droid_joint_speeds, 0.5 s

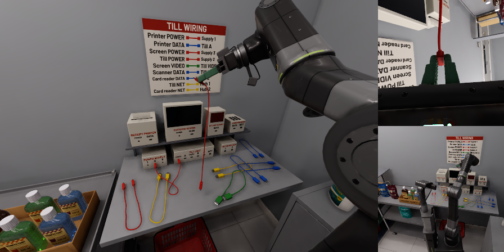R joints -60 14 37 58 96 -48, 157 472 1398, -60 64 -48, -73 -68 0, 11. Torso joints 350. Base. Head 60 24. Camera -123 81 1426, 46 79 -41, 86 -51 0

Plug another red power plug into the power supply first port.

[0.00, 0.00, 0.00, 0.00, 0.00, 0.00, 1.00, 0.000, 0.000, 0.000, 0.000, 0.00, 0.00]
